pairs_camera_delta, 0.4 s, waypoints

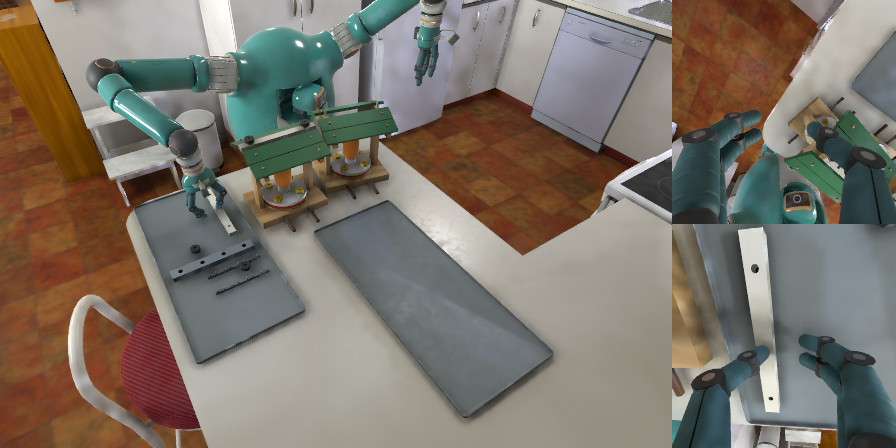R -373 -46 1267, 8 69 72, -85 42 -31, 32, tips 0 -25 146, 12 24 147, -12 24 146. L 261 -443 1274, 1 72 69, -47 61 -64, 50, tips 0 34 146, 12 -33 146, -12 -33 146. Base. Camera 874, 0 -72 -69

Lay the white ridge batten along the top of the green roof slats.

R: position x=+27 y=-5 z=-8 rotation rx=-2.4 ry=-2.8 rz=+2.8 grip=+1 thumb thumb_x=+0 thumb_y=-1 thumb_z=+0 index index_x=+0 index_y=+0 index_z=+0 middle middle_x=+0 middle_y=+0 middle_z=+0 | L: position x=+0 y=+0 z=+0 grip=+1 thumb thumb_x=+0 thumb_y=+0 thumb_z=+0 index index_x=+0 index_y=+0 index_z=+0 middle middle_x=+0 middle_y=+0 middle_z=+0 | base forward=+0 left=+0 turn_left=+0.0
